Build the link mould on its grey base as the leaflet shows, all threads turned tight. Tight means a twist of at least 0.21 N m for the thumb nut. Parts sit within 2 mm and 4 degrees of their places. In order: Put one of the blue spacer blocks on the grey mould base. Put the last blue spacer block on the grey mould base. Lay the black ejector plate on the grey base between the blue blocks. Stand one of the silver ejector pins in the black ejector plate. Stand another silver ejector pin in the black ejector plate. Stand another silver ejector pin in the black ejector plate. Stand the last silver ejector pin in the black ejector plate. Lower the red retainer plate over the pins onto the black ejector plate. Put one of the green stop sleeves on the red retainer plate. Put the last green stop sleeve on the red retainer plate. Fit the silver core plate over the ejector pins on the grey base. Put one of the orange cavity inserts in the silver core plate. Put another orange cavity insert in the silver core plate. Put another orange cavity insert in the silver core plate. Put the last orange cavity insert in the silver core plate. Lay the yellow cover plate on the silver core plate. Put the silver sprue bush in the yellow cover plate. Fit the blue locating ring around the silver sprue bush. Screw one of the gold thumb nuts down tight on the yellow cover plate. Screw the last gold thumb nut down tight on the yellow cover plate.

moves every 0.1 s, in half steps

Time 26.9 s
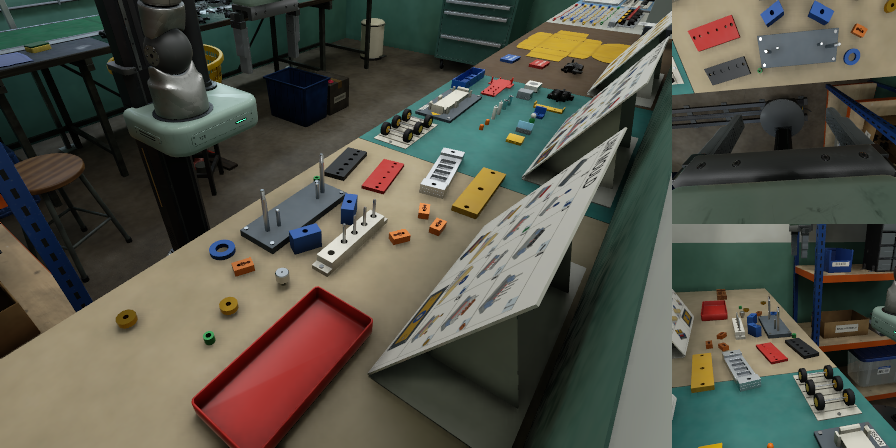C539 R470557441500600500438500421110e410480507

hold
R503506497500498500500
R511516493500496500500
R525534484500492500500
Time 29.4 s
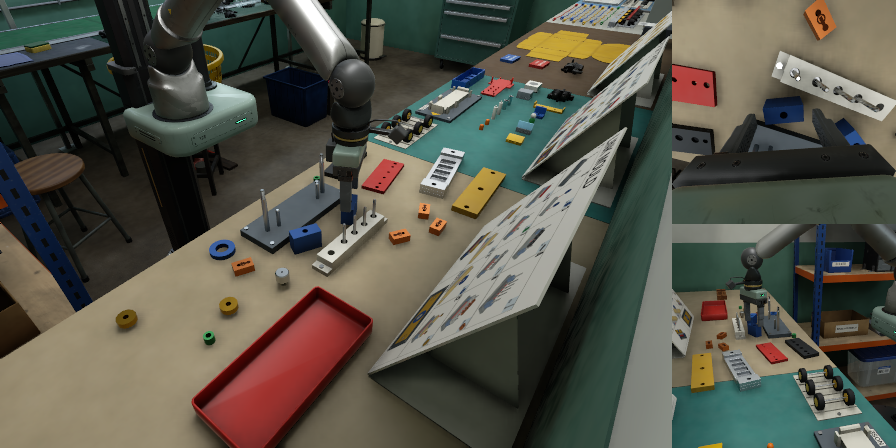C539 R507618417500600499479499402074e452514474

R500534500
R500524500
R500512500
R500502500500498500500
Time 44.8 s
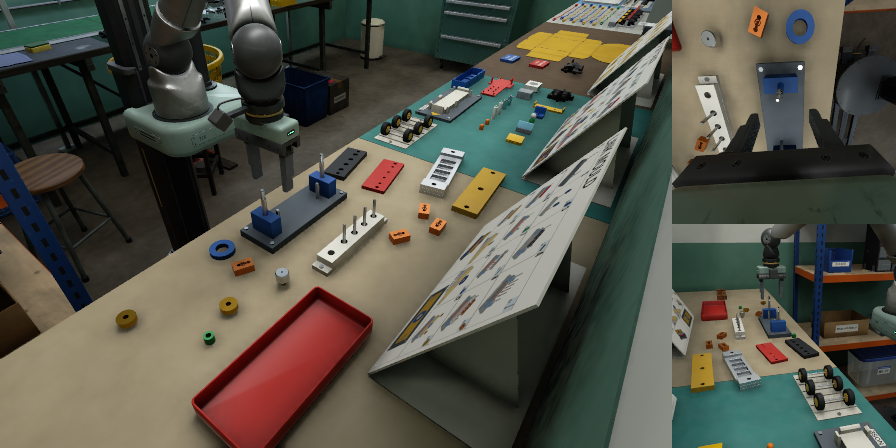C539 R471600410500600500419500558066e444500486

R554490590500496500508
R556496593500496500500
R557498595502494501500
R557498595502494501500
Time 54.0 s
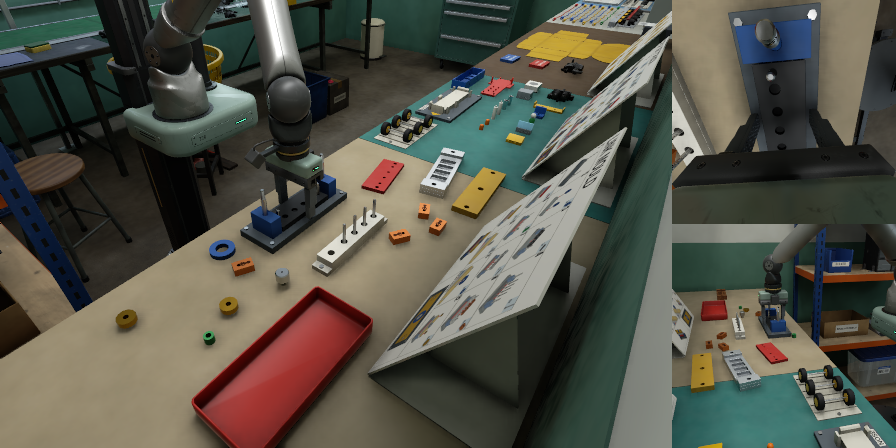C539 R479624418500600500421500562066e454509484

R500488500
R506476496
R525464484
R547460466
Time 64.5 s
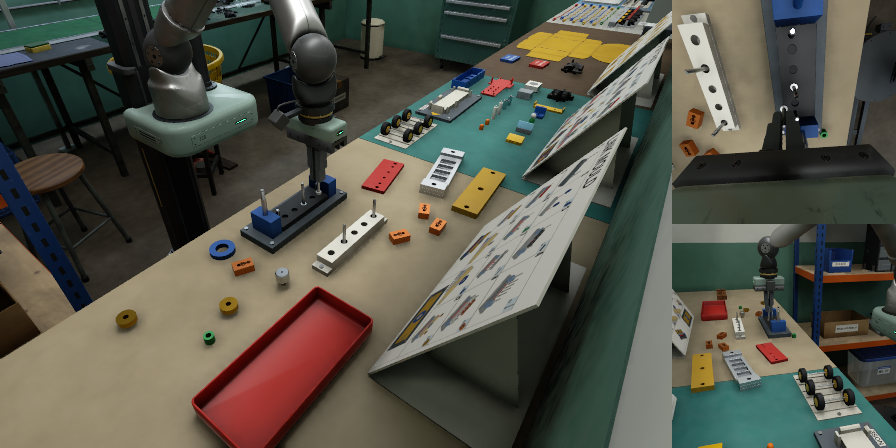C539 R489608423500600500422501562004e453505492

R475510523
R488504510
hold
hold
hold
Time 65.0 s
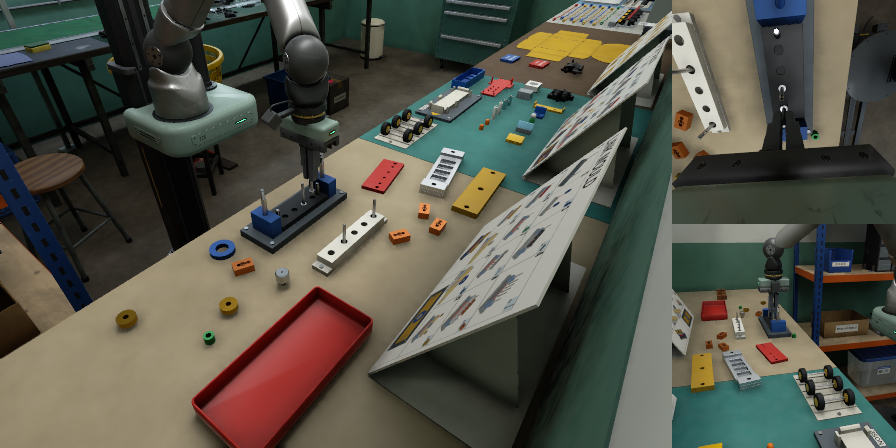C539 R487609425500600500421500562004e452503493

R500504500
R500508500
R500510500
R500512500
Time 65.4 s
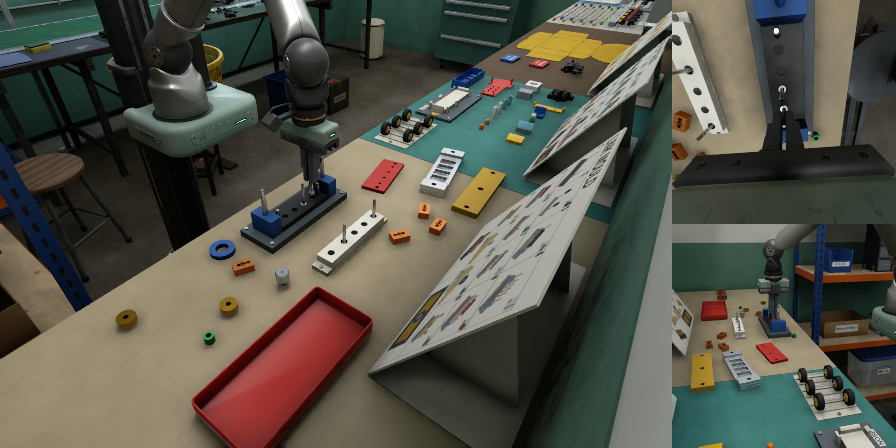C539 R487611425500600500422500562004e452503493

R500512500
R500510500
R500510500
R500510500
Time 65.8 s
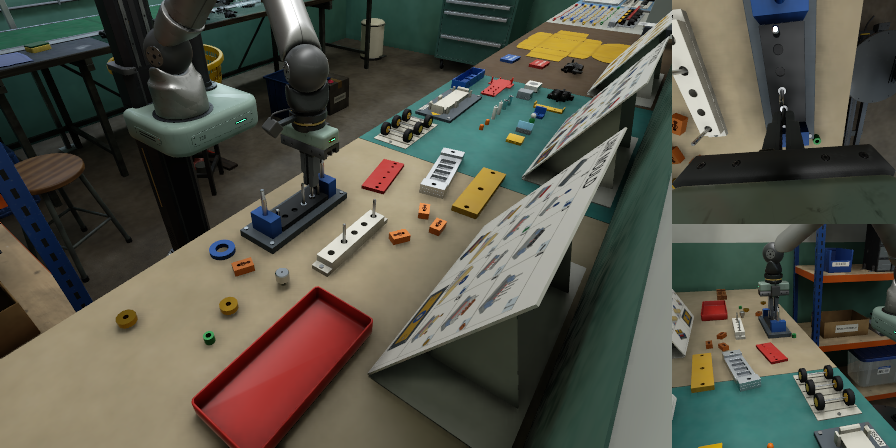C539 R487613425500600500422500562004e453504492

R500508500
R500504500
hold
hold
R500504500500500500512
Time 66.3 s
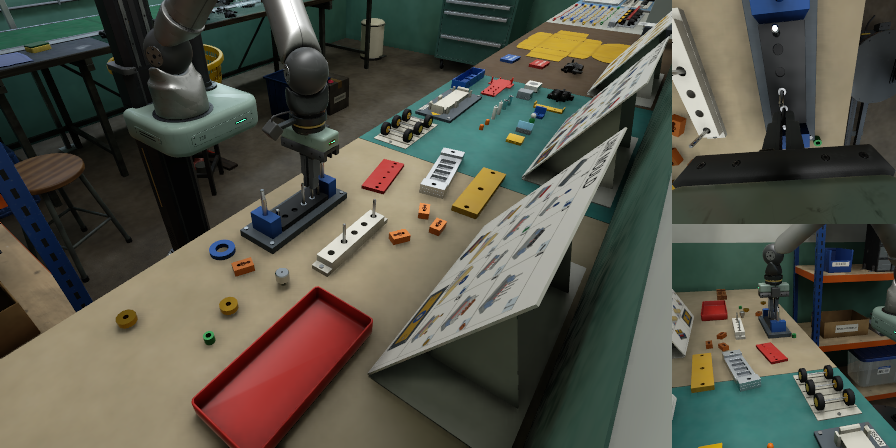C539 R487614425500600500422500562004e453505492

hold
R500502500
hold
R500496500
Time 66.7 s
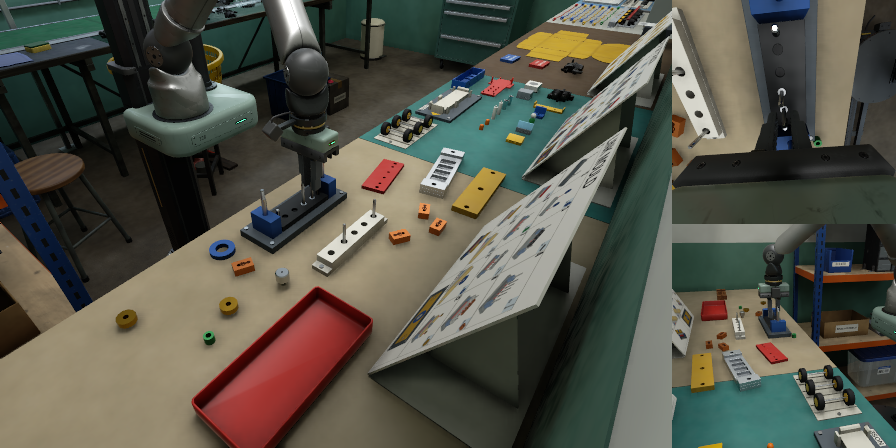C539 R487614425500600500422500562016e453505492

R500486500
R501468496
R507444488
R514436473
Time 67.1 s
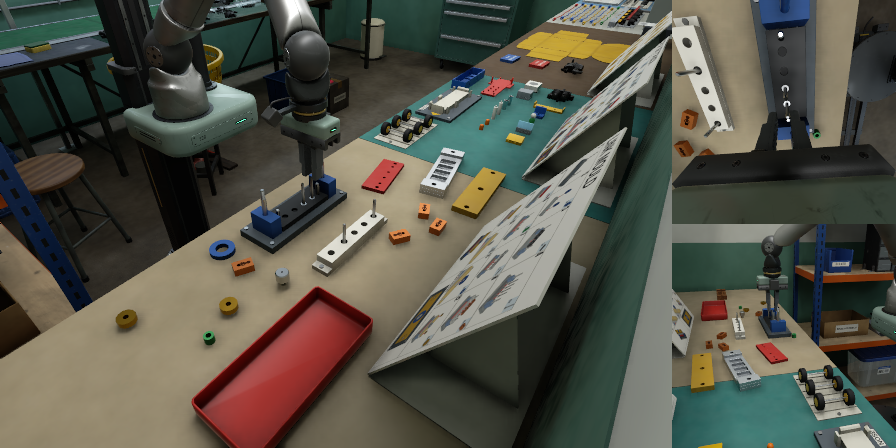C539 R488605423500600500422500562016e451503493

R527460444
R537492416
R543516405
R543524407500500500508
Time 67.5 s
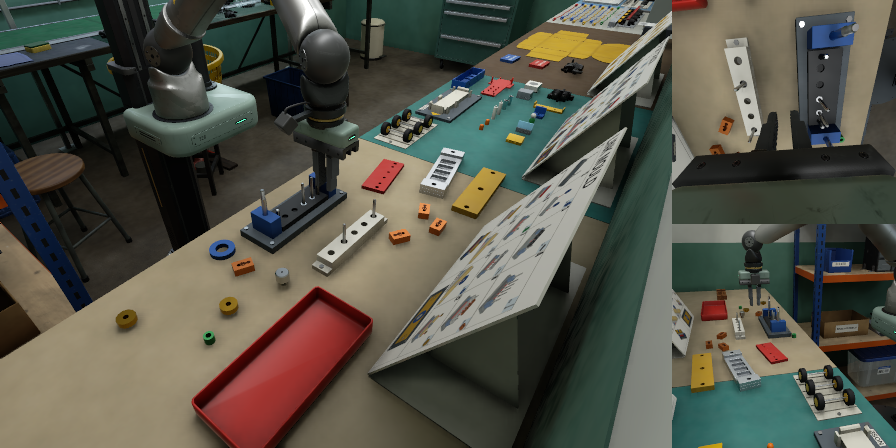C539 R496604405500600500422500562017e456512482

R540528413
R534526423
R524516447
R514510467
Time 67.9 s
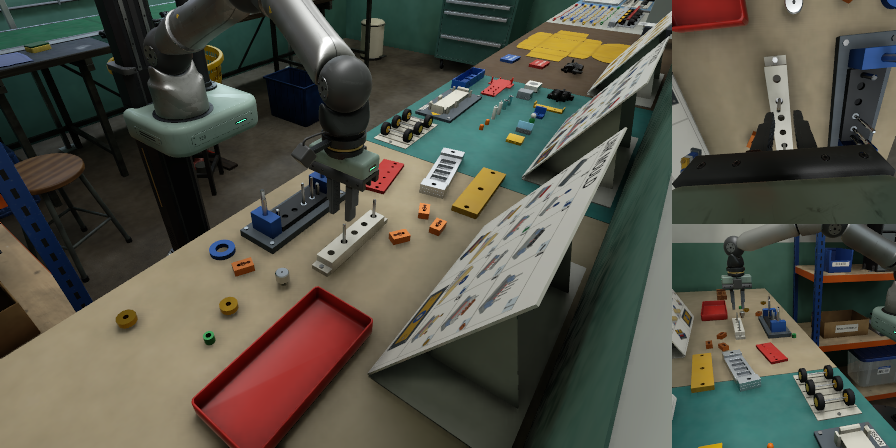C539 R503608391499600500422499562024e459528468

hold
hold
R500500500
hold
hold
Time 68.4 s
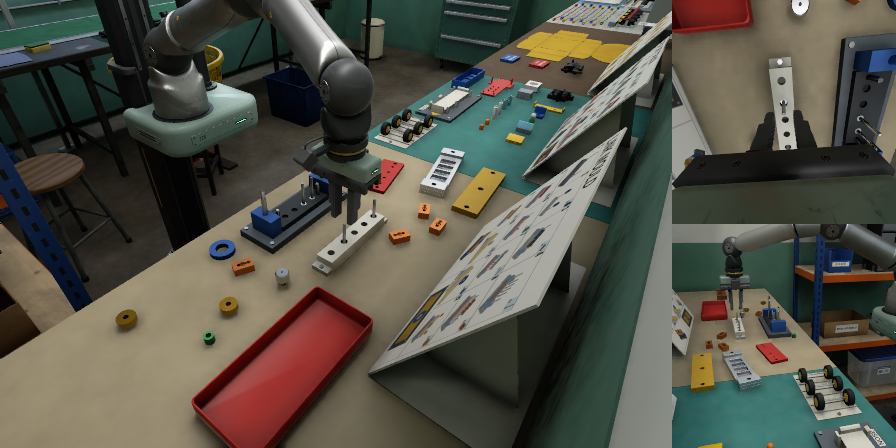C539 R503609390500600500422500562024e459530467

hold
R501506498
R501514498
R500526500
R500532500
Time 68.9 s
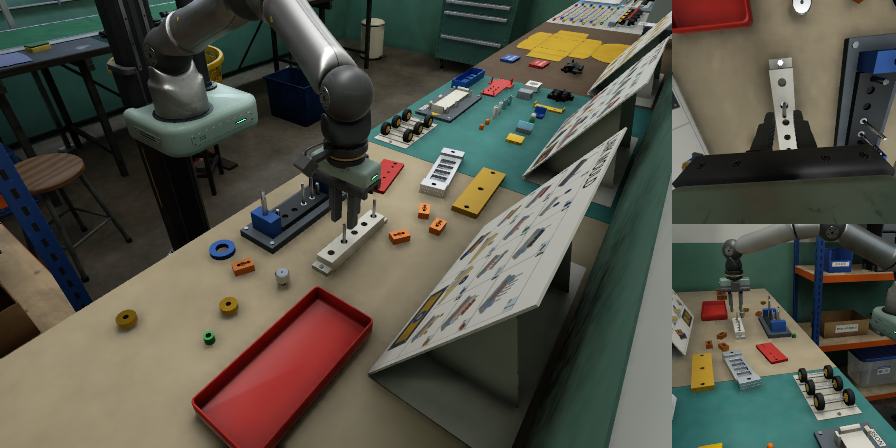C539 R503612390500600500422500562024e460532466

R500530500
R500522500
R500514500
R500508500
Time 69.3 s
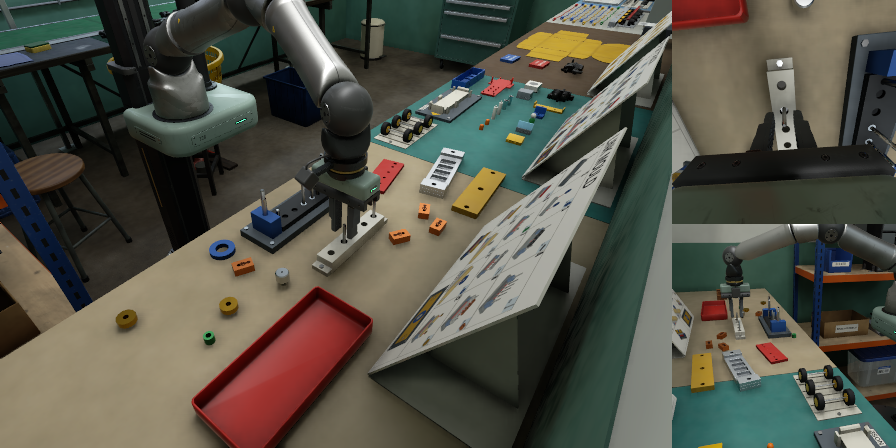C539 R503617390500600500422500562024e460534465

hold
hold
R500500500500500500476
R500500500
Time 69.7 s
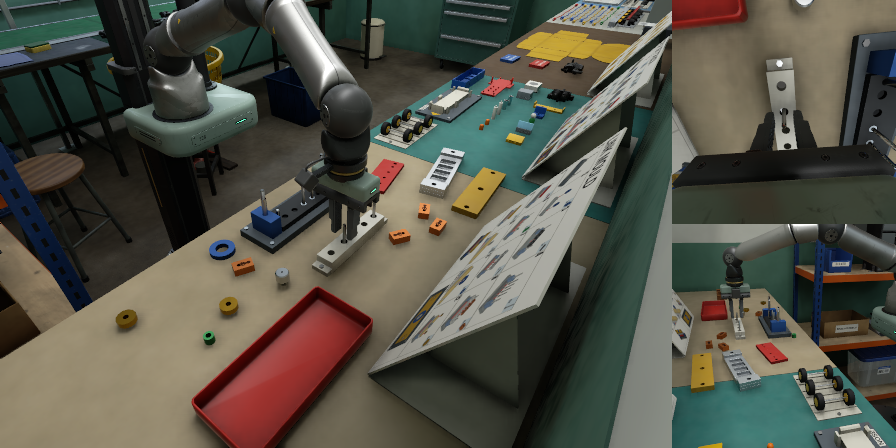C539 R503617390500600500422500562019e460534466

hold
hold
R500498500
R500488500
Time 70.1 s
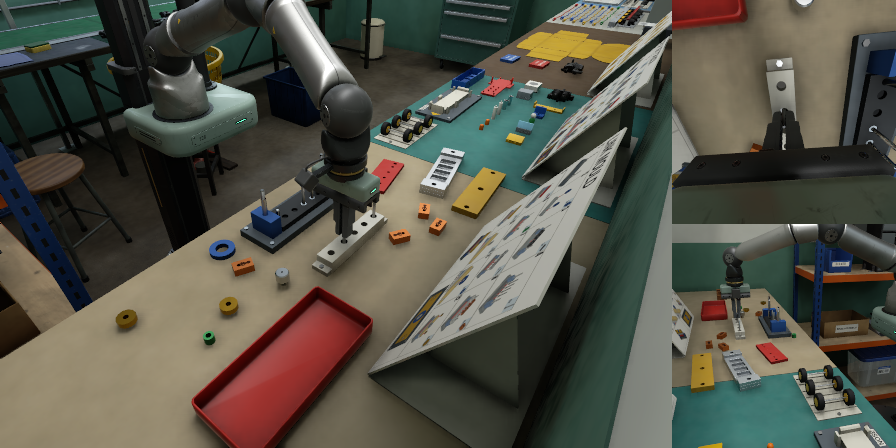C539 R503617390500600500422500562004e460534465

R500472500
R497448503
R490434511
R467444533
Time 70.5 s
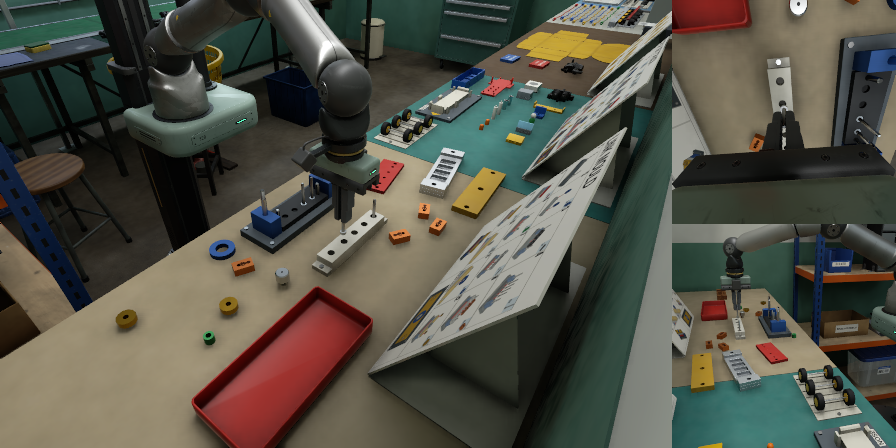C539 R502607391500600500422500562004e458528468

R444468554e484420560
R433496567
R430520570
R432528564
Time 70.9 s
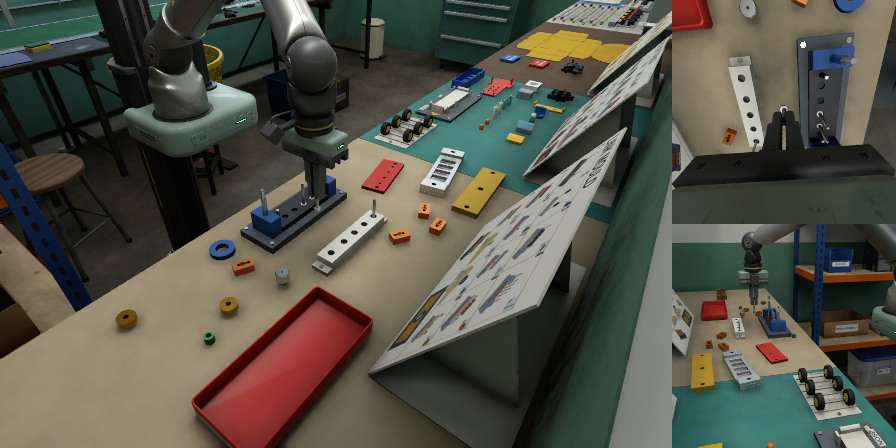C539 R489605404500600500422501562004e454512480

R441524557
R459518542
R476510525
R488504510
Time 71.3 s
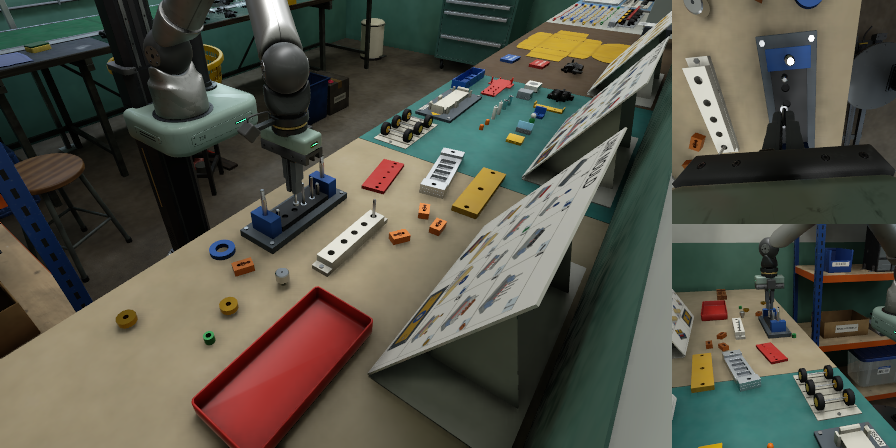C539 R479609413500600500422500562004e450505486

hold
hold
hold
R500504500
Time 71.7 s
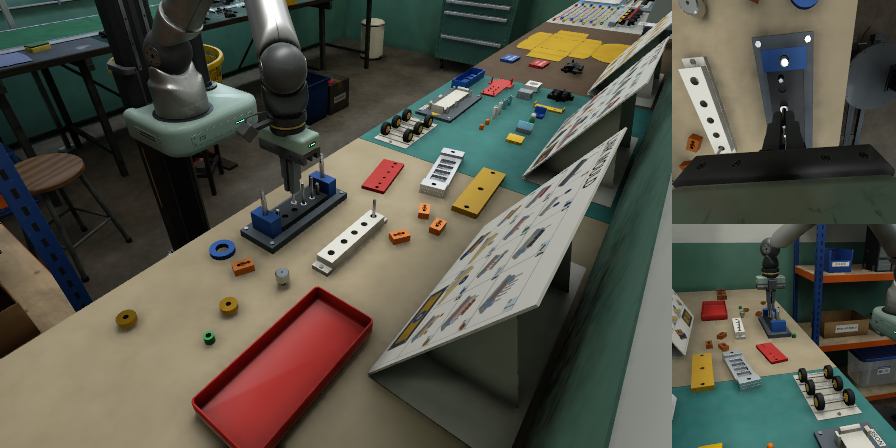C539 R478609414500600500422500562004e450504486

R500508500
R500510500
R500510500
R500512500
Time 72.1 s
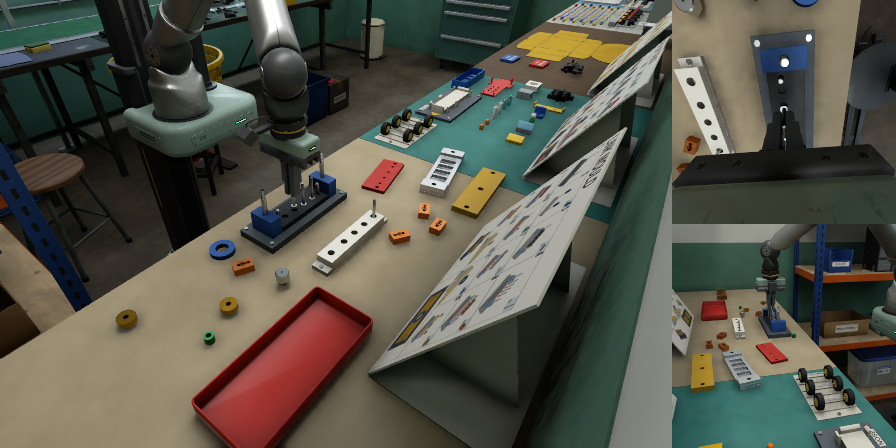C539 R478612414500600500422500562004e450505485

R500512500
R501510498
R500510500
R500510500
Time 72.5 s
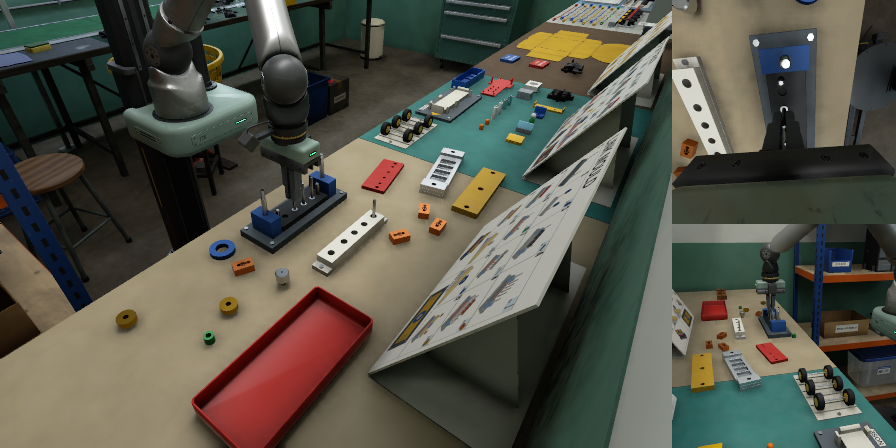C539 R478614414500600500422500562004e451506485

hold
hold
R500502500500500500512
hold
hold
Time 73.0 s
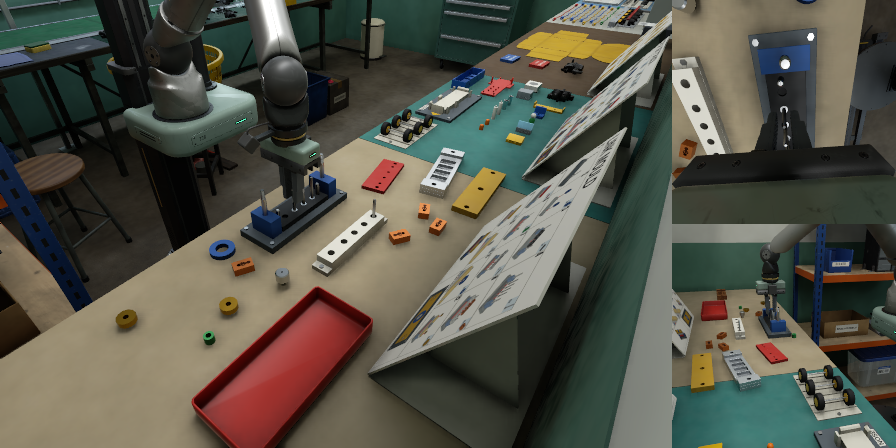C539 R478615414500600500422500562016e451506484

hold
R500494500
R500482500
R506464500
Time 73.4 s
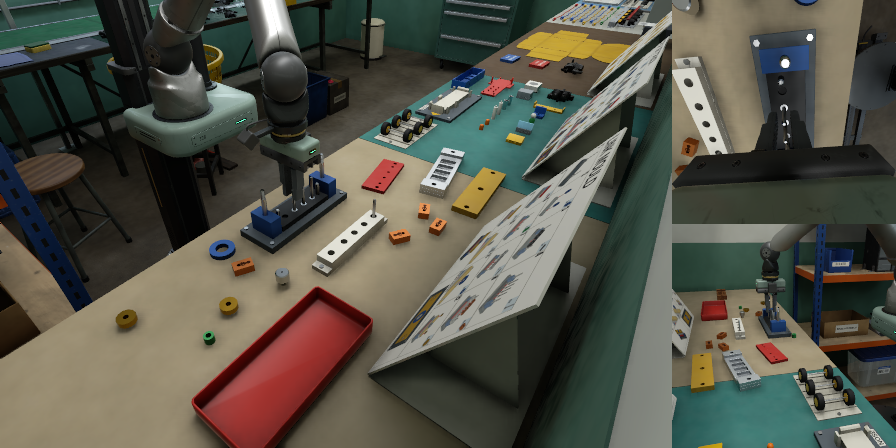C539 R479612414500600500422500562016e451506485

R520440499
R543438494
R574466491
R598500489
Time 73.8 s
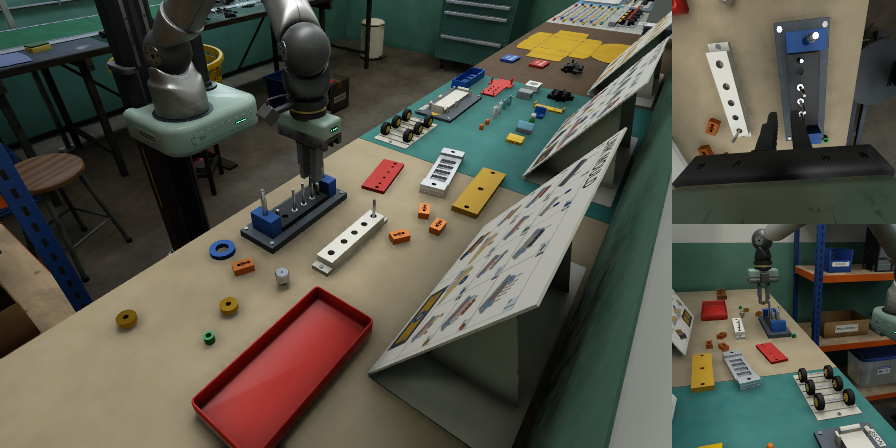C539 R491602412500600500422500562016e452506487

R607520488
R603526487500500500508
R597526486
R583522490
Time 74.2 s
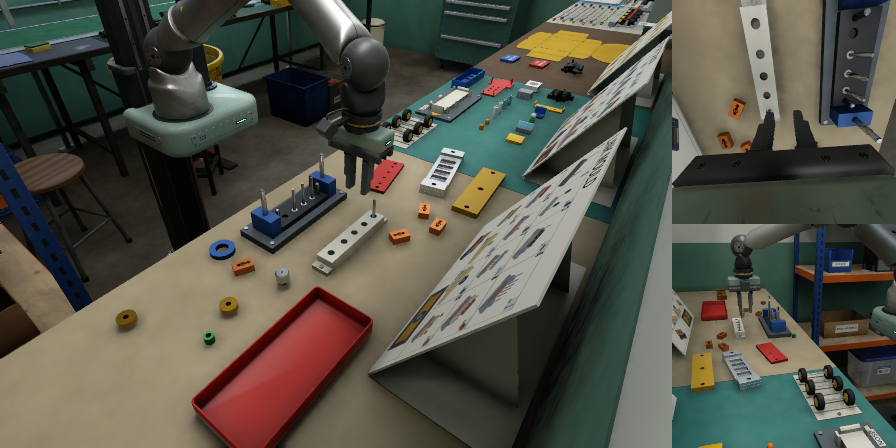C539 R513607410499600500422499562024e462520481

R556514493
R533508497
hold
hold
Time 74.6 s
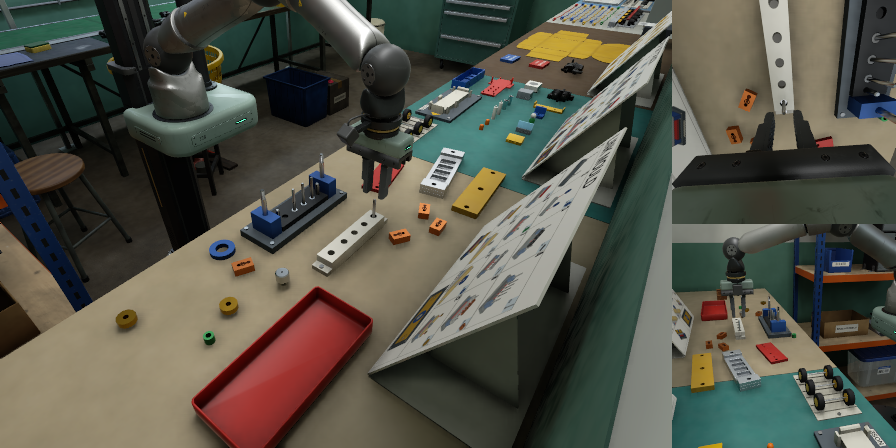C539 R519609409499600500422499562024e466527479

hold
hold
R500508500
R500514500
R500524500
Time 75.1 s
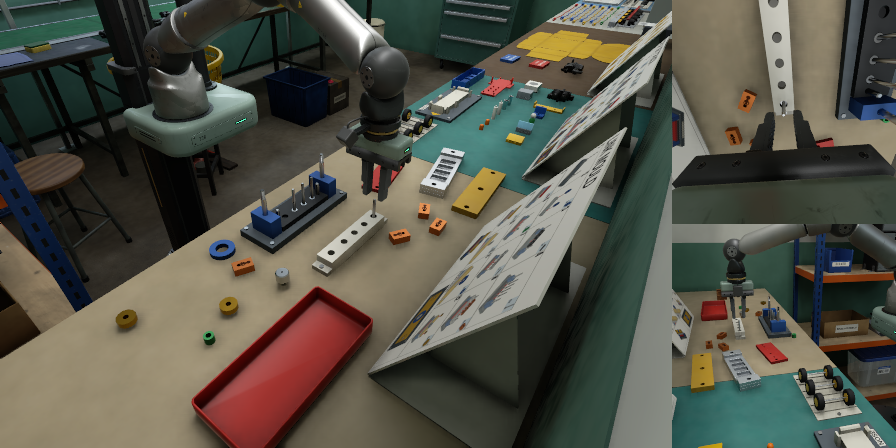C539 R519610409500600500422500562024e466528479

R500530500
R501528498
R501522498
R498514499
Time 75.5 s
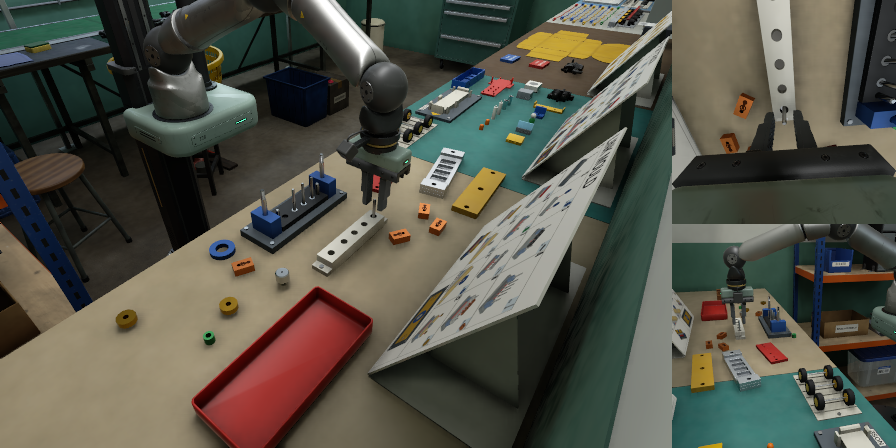C539 R519616409500600500422500562024e467530478

R498508499
R500502500499500497500
hold
R499500502500500500500
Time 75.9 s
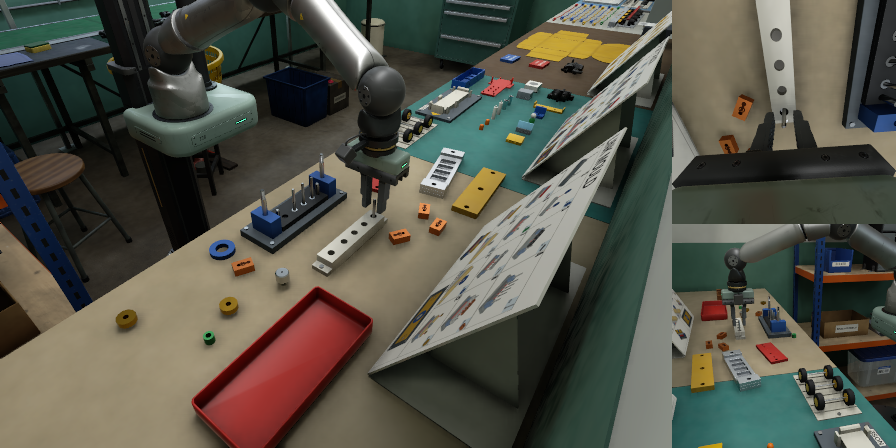C539 R519617409501600500422501562024e467530478

R500500500
R500500500500500500476
hold
hold
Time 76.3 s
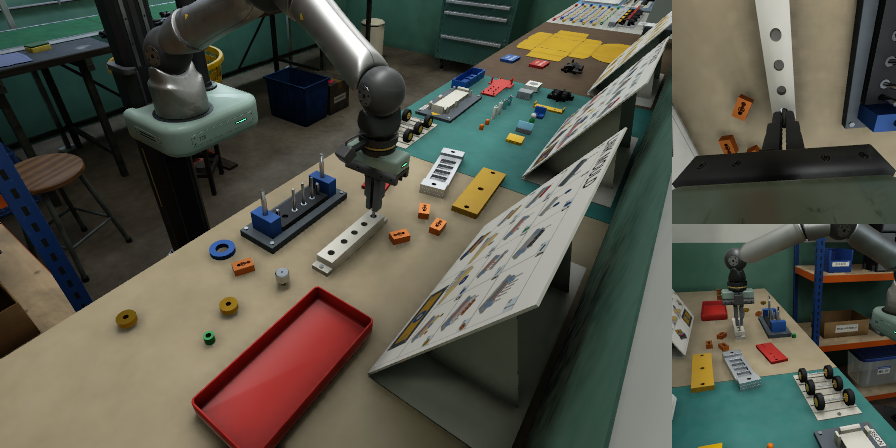C539 R519617409500600500422501562004e467530478

hold
R500492500
R500480500
R498460499
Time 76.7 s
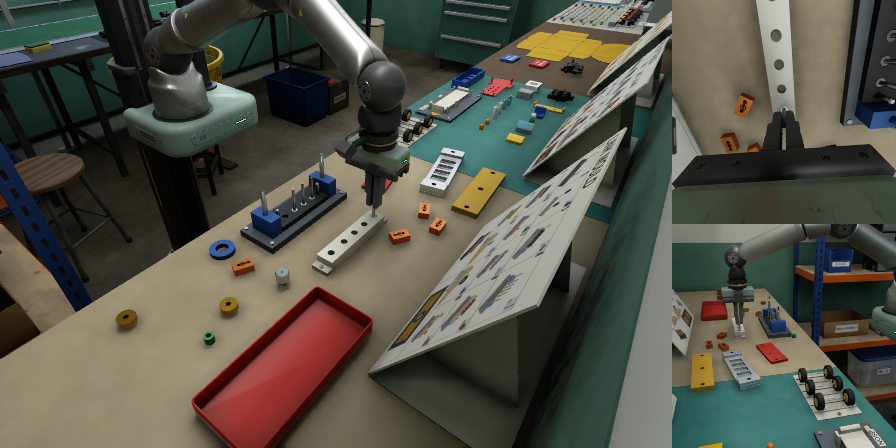C539 R519614409501600500422501562004e466529478

R494438500e492476510
R470432500
R438446501
R411470497
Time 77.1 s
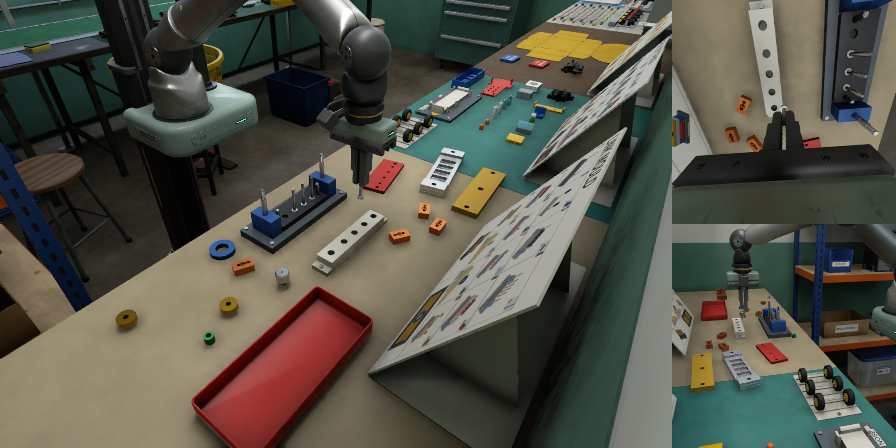C539 R509601409501600499422501562004e462520482

R399496497
R394512498
R394516499
R400516500
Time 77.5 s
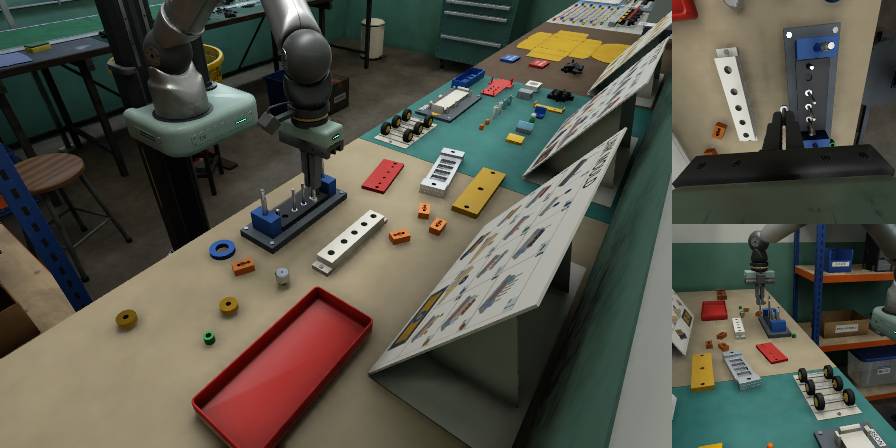C539 R486604409501600500422501562004e453508484

R409518499
R432522499
R466524500
R491520501
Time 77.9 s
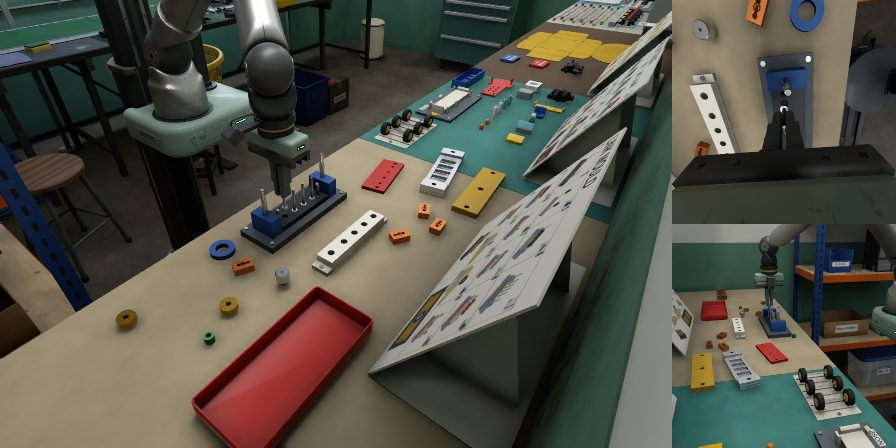C539 R474609408501600500422501562004e448505483

R498510499
hold
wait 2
R500502500
R500508500
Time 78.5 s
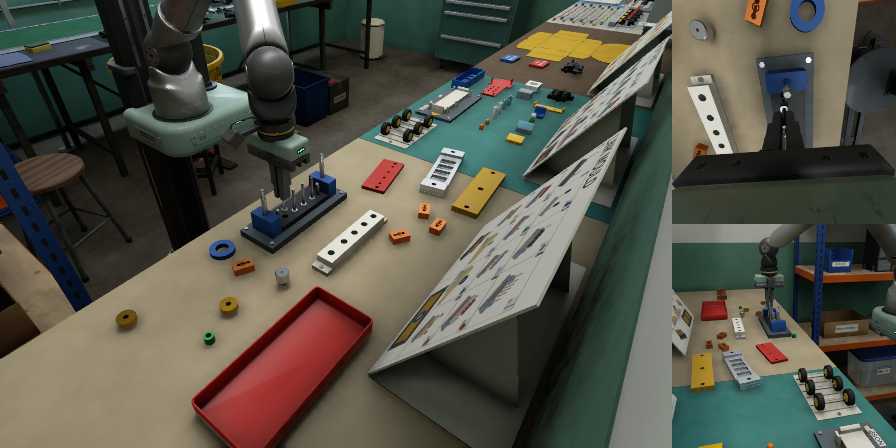C539 R474609408500600500422501562004e448505482

R500512500
R500512500
R500510500
R500510500
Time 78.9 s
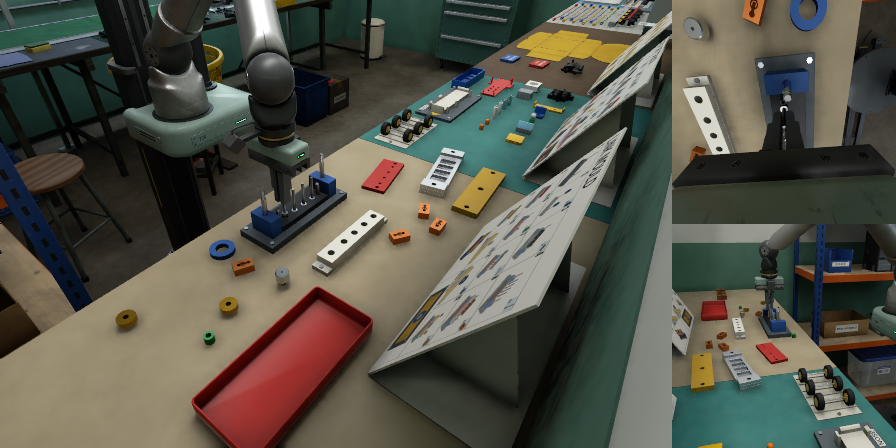C539 R474612408500600500422500562004e449506481

R500510500
R500510500
R500510500
hold
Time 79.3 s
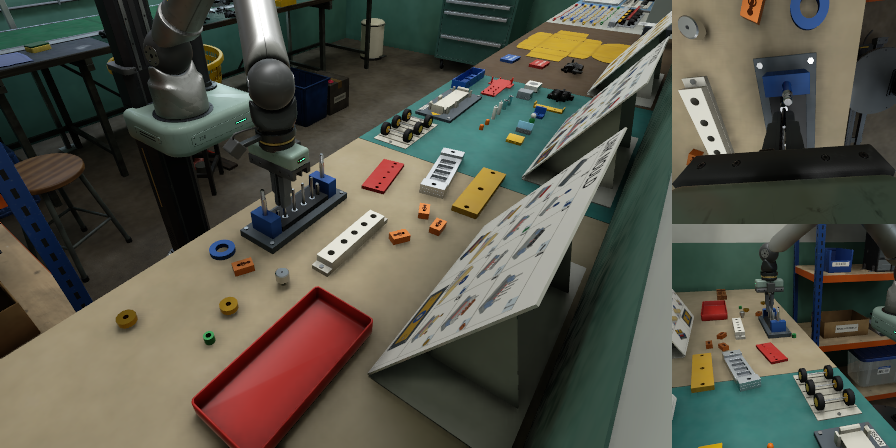C539 R474614408500600500422501562004e449507481

hold
R500502500499500502512
hold
hold
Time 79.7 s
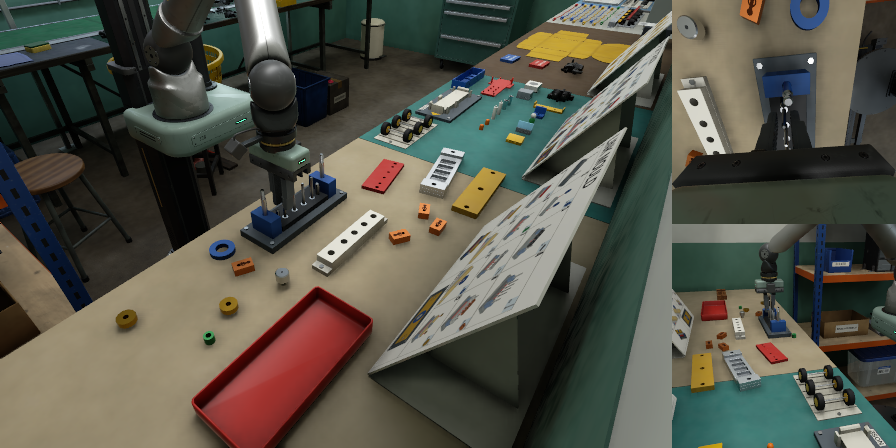C539 R474614408500600499422500562016e450507481

hold
R500496500
R500484500501500498500
R504464501501498498500
R512440509500496500500
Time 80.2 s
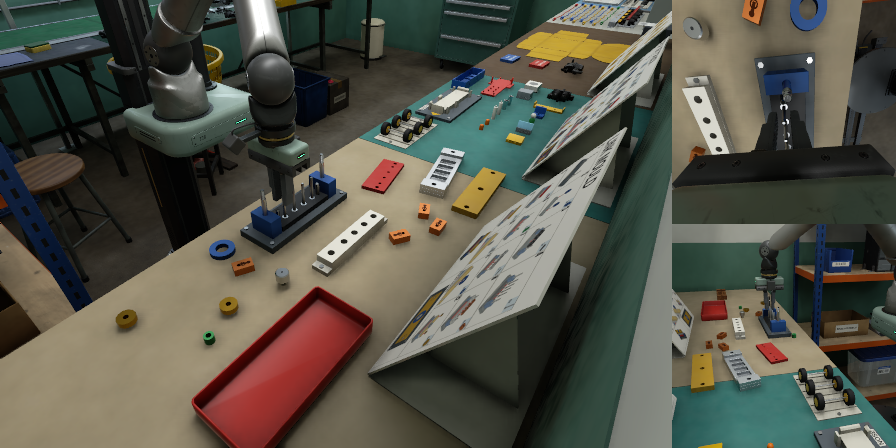C539 R474610408501600500421501562016e448505482

R526430522500496500500
R550444544500494500500
R570468560500494500500e514490548
R581486570500494500500
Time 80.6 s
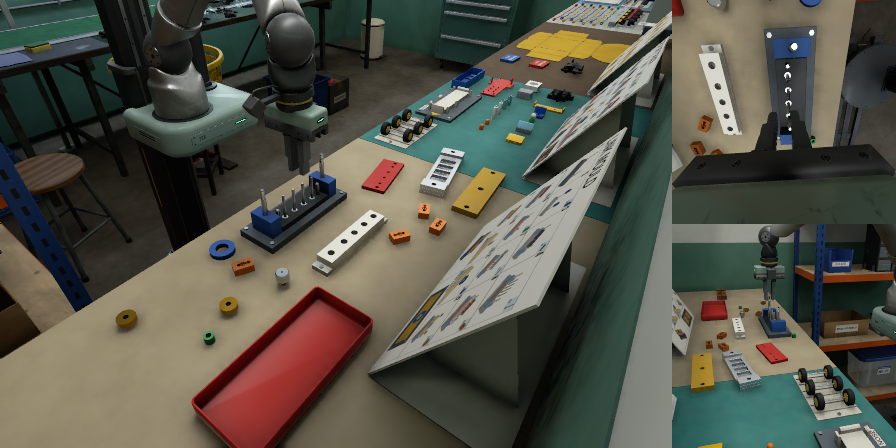C539 R484599417501600500419501558016e448501490

R583494571500494500540
R583498571502494501540
R583500571502494501540
R585500571500494500519
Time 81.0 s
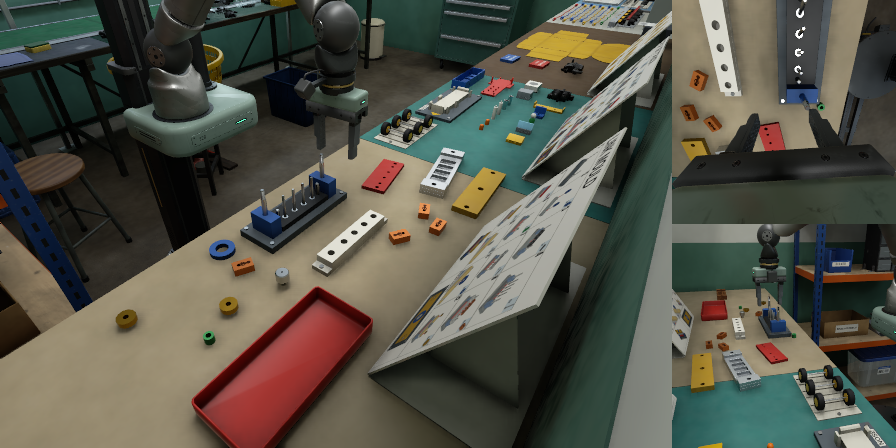C539 R502598433500600500416500555065e453502499

R583500571500494500500
R583500571500494500500
R581508570500494500500
R574530565500494500500
